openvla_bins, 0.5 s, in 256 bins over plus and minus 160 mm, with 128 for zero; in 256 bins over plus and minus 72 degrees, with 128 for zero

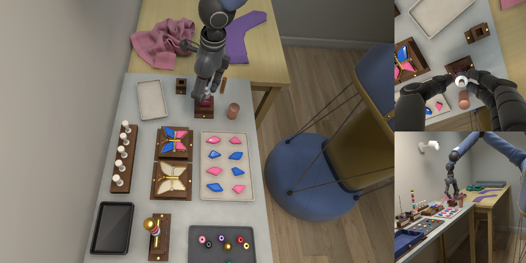R 26 -122 700, -6 48 88, 46 -77 45, 28, tips 0 -26 176, 15 24 178, -15 24 178. Camera 637, 6 -49 -87

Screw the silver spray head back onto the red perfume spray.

130 128 128 133 81 44 45 128 128 129 128 128 129 128 128 129
